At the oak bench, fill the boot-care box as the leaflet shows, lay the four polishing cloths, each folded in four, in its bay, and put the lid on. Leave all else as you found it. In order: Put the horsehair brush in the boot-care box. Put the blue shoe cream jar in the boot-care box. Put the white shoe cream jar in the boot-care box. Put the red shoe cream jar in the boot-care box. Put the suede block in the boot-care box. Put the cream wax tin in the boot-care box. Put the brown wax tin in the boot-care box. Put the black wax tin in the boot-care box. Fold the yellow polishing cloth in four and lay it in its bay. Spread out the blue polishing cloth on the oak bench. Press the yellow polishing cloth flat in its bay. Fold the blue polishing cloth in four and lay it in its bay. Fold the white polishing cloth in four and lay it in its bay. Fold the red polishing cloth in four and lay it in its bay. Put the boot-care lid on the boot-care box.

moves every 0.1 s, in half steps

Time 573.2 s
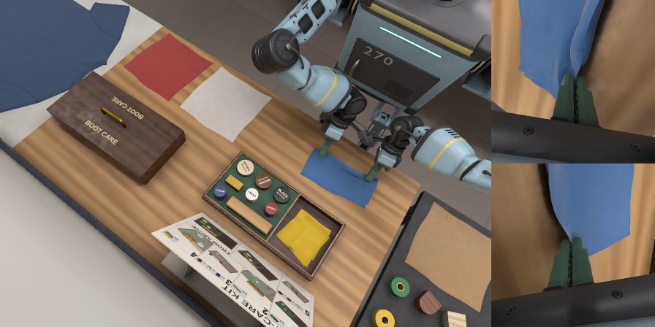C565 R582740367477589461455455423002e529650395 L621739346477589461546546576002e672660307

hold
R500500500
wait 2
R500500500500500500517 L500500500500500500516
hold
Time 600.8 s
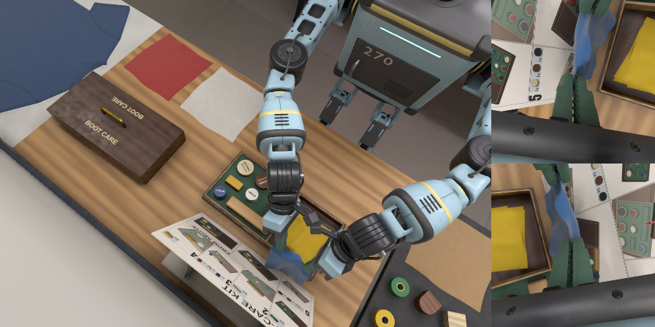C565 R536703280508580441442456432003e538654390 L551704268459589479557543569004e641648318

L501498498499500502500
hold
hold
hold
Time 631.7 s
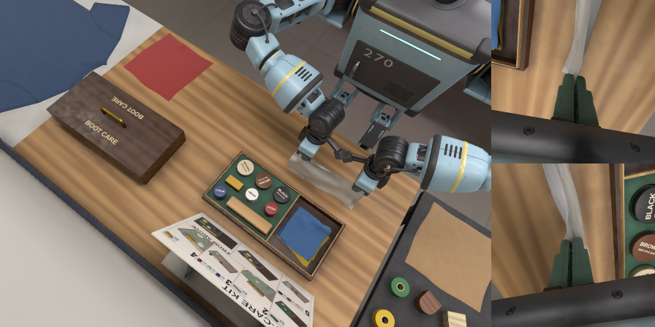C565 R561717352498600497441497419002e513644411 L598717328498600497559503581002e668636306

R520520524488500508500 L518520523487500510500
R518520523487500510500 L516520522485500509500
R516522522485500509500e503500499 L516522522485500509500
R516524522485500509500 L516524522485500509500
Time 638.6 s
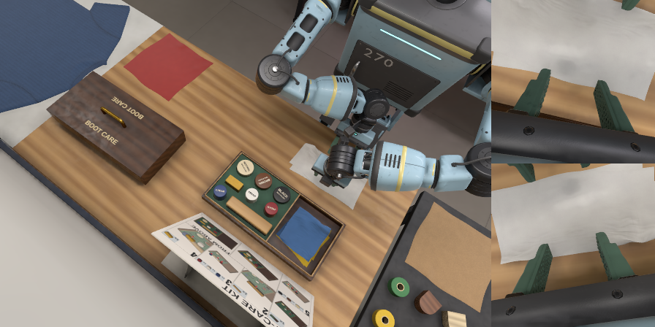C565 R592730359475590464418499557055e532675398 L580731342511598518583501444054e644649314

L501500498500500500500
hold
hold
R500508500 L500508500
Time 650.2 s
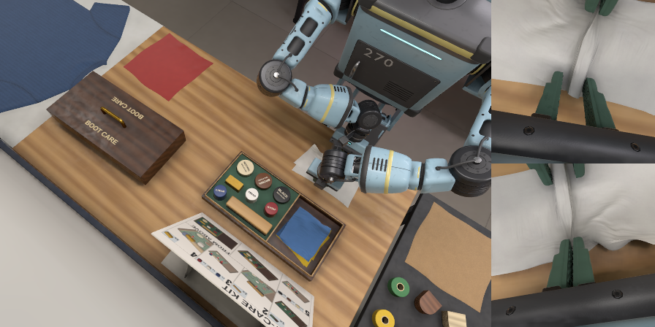C565 R591742358473590465418499558003e533681399 L579742343512598517582500443026e641657317

L500506500
L502508501
L502508501
hold
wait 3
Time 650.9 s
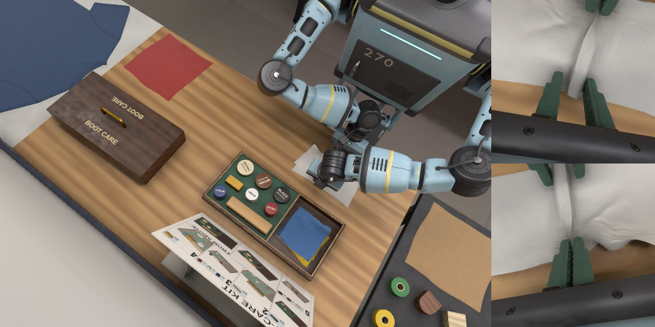C565 R591742358473590465418499558003e533681399 L579742343511598516582500443026e641657317

L502508501501500498495
L502506501
hold
L503506499
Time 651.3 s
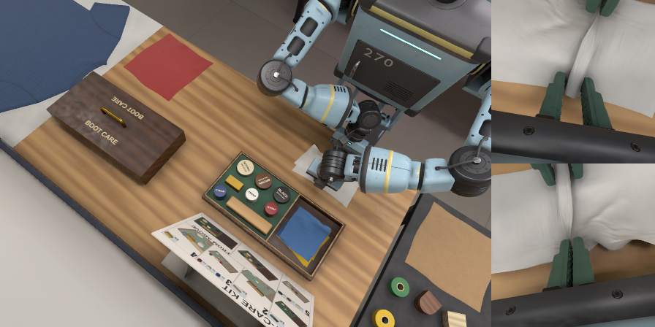C565 R591742358473590465418499558003e533681399 L579742343512598517582500443021e641658317

L503506499500500500496
hold
hold
hold
L503506499501500498495
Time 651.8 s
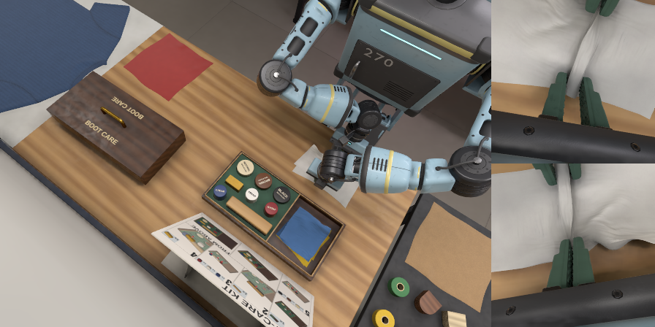C565 R591742358473590465418499558003e533681399 L579742343511598517582500443017e642657316

hold
L500508500
hold
L501506498500500500496
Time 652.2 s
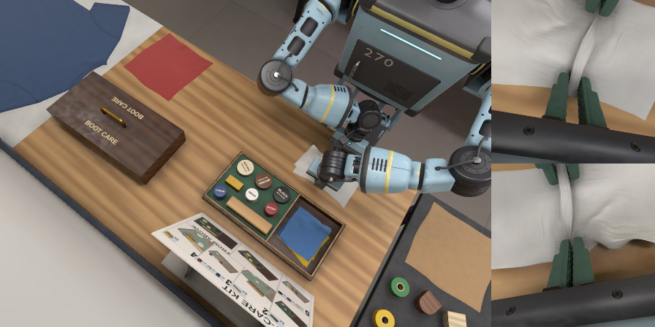C565 R591742358473590465418499558003e533681399 L579742343512598517582500443012e641658317

hold
hold
hold
L500508500500500500494
L500506500500500500494
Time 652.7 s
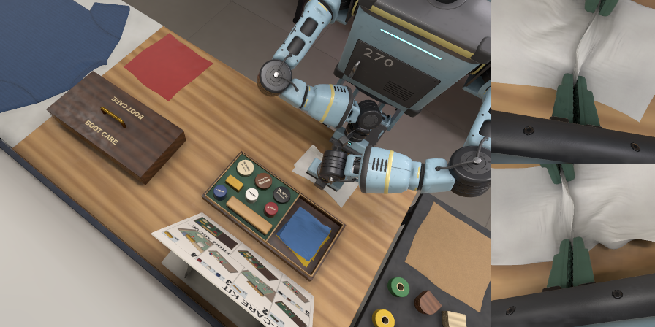C565 R591742358473590465418499558003e533681399 L579742343512598517582500443004e642658317

hold
hold
hold
hold
hold
L500508500
hold
L500506500
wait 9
L500508500
hold
L500506500
hold
hold
hold
hold
hold
hold
hold
L500508500
hold
L500506500
hold
hold
hold
hold
hold
hold
L500508500
hold
L500506500
hold
hold
hold
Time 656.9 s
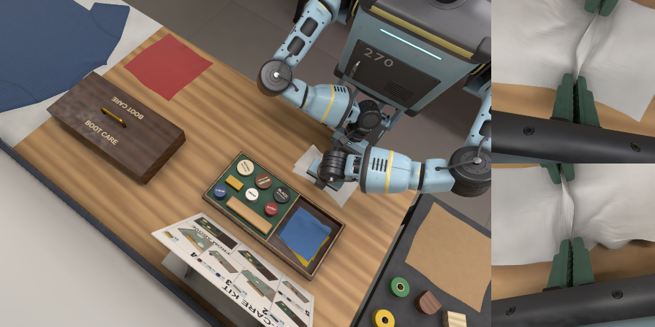C565 R591742358473590465418499558003e533681399 L579742343512598517582500443004e642658316

hold
hold
L500508500
hold
L500506500
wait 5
R500502500 L500500500
R500494500 L500494500
R500484500 L500484500
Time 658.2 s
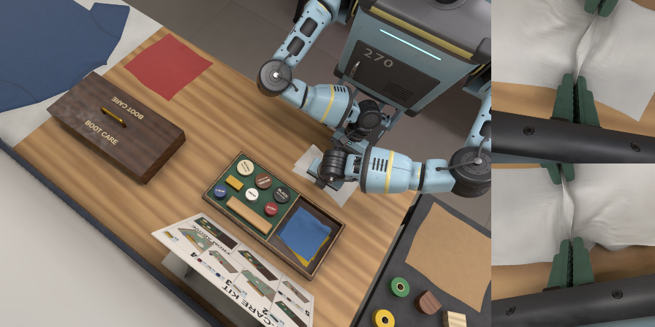C565 R591741358474590465418499558003e533680399 L579741343512598517582500443003e642657316

R500478500 L500478500
R500476500 L501476498
R500476500 L500476500
R500476500500500500495 L500476500
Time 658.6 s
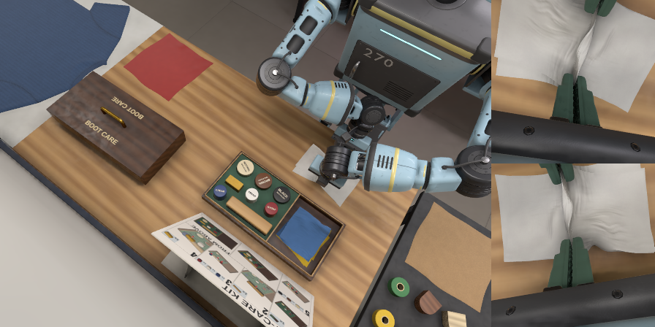C565 R591735358474590465418499558002e532678399 L579736343512598517582500443003e643655315

R500478500 L500476500
R500478500 L500476500
R500478500 L500478500
R500482500 L500482500
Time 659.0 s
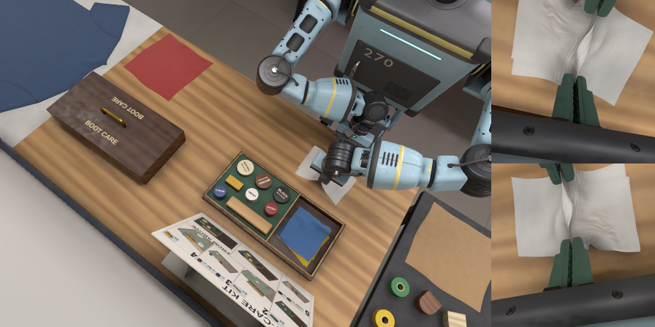C565 R591730358474590465418499558002e532676398 L579730343512598517582500443003e643652315

R500486500 L500488500
L500494500
hold
hold
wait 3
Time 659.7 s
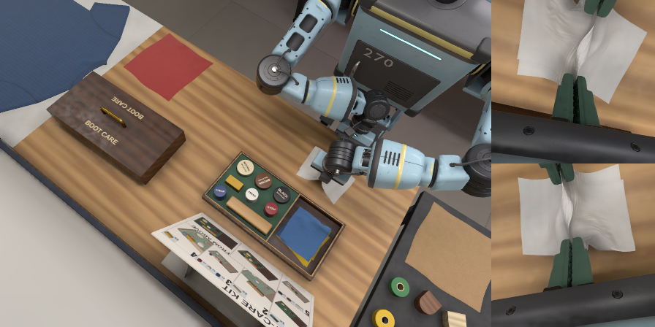C565 R591729358474590465418499558002e532675398 L579729343512598517582500443003e644651315

L500502500
hold
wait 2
R498482499500496500500 L501484498500496500500e503484497
R496464498500492500500 L501464494500492500500e507472494
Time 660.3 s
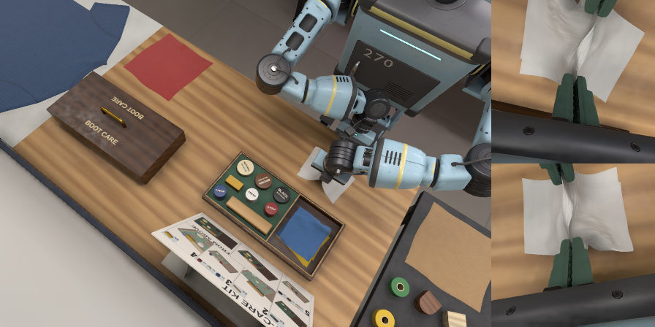C565 R591726358474590464417499556002e531674398 L579727343511598517583500444003e644650314

R493446497500488500500 L501446492500488500500e512468492
R491438496502484501500e480452502 L501438492500484500500e516466494
R487436490500482500500e476448505 L500434485500482500500e518464493
R485442485500480500500 L501440478500480500500e520468494
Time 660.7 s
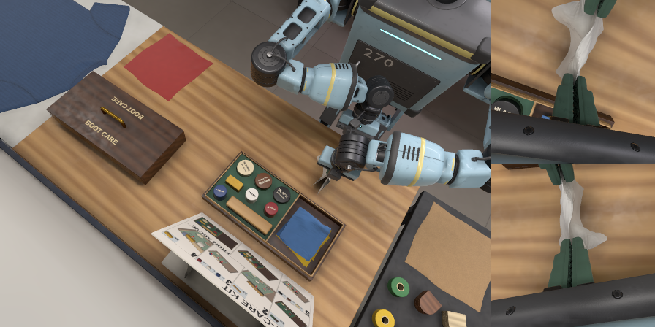C565 R589713356479590462411499545002e527665398 L580713340509598518589500455003e647642313

R483458479499474502500 L502460475500474500500e524478491
R484468471496468505500 L500468470498468504500e524482491
R483484469498466505500 L503484469498466504500e526488490
R481484463498464505500 L501482463498466505500e526486492
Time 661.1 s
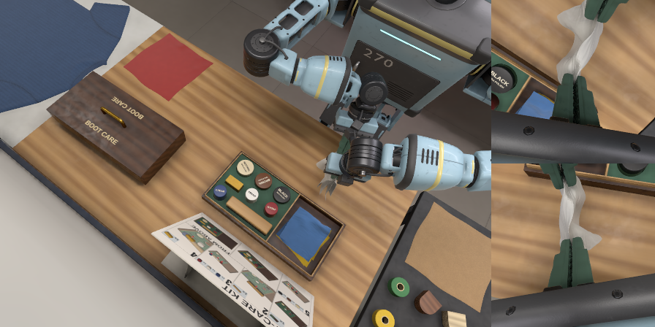C565 R586707351485589457404497526002e521658402 L580708334503598518597502474003e653638311

R479488463498464504500 L502488461498466504500e526492492
R477488462497466503500 L501488459498466504500e523492493
R477490462497466503500 L501490459498466504500
R482488462497466503500 L502488460497464503500
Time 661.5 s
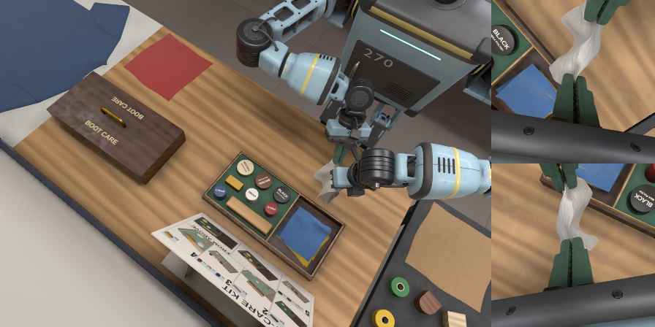C565 R580704341496588452400494497002e516654407 L580705324495598517600504504003e658636309

R482488462498466505500 L502488460497464503500
R479490463498464505500 L501490459498466505500
R477490464498464504500 L499492458498466505500
R477492462496466505500 L494492458497466503500e513488499
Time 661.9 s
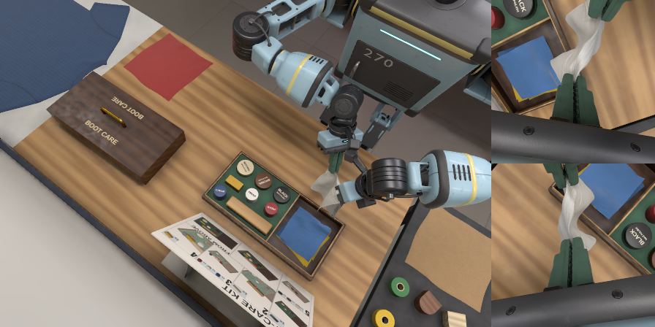C565 R576701333507587451405491471002e514652410 L580702315488598512595508530003e662635308

R472494455497468507500 L490492458498468505500e506488501
R465496450498468510500 L488494458496470509500
R463498445495468511500 L483496453494468513500
R461502444494468513500 L481500454494468513500
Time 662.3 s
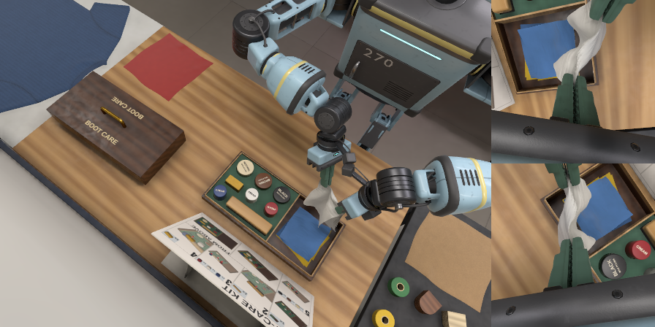C565 R568701322512586451415484449002e514651410 L576701306478597506584516552003e664634307

R459500445494468513500 L480500456495470511500
R460500446494468513500 L477500457495470511500
R461500444494468513500 L477500457495470511500e495498502
R461500444495470511500 L478500455495468511500e492496503
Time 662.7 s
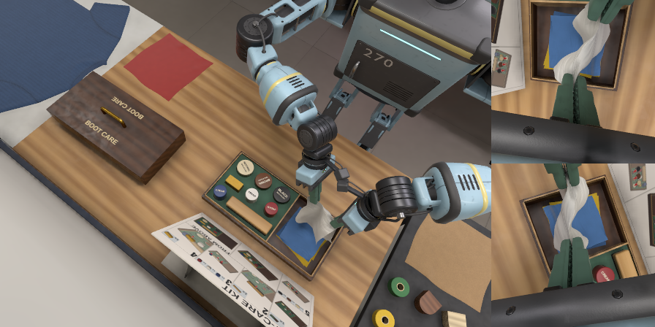C565 R559700310516586451432474432002e516651407 L571701296470595496568524569003e663634307

R461500444495468511500 L478498455494468513500e495498502
R460502446494470513500 L475500456494472513500e486502503
R460504446494480513500 L471502450493482510500
R457504444493490510500 L467502446492490508500
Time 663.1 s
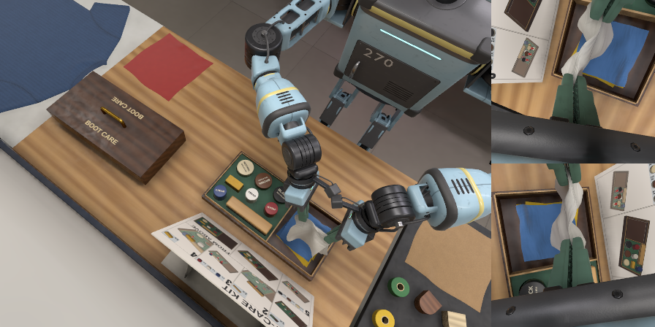C565 R551701297518585451447467422002e522652400 L565701285464592487553532579003e660635308

R457506444492496508500 L463506445492496508500
R457506444492498509500 L460506446490498507500
R457506444492498509500 L460506446490498507500
R457506444492498508500 L460504446492496508500
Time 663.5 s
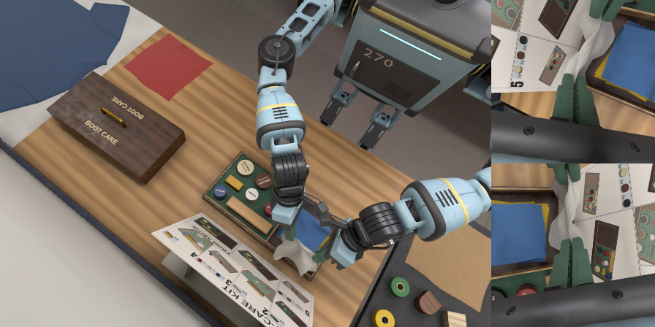C565 R541702285515583447451459423002e531654393 L556703274459589480549540578003e651641311

R465506454493498506500 L469504456493498506500
R474504469495500507500 L479502469494498504500
R485502485 L489500484
hold
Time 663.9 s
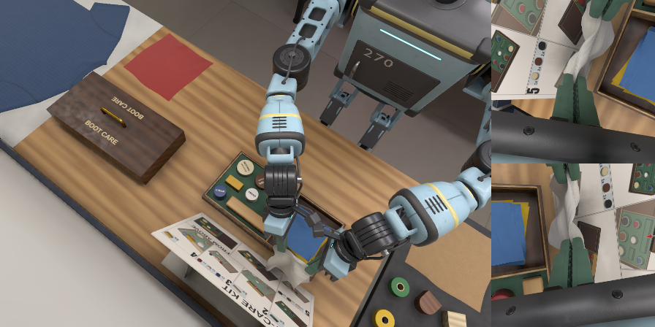C565 R536703279513582444452456424002e540655387 L552703268457587477547543577003e644645314

hold
hold
R500500500
hold
